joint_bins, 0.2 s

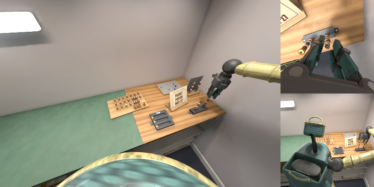R joints 130 61 42 102 106 75 -142, 718 -456 177, 0 0 -100, -12 -99 0, 23. Torso joints 665. Base. Camera 133 10 669, 72 10 -68, 14 -99 0

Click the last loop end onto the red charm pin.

131 122 131 124 134 132 137 52 128 128 128 128
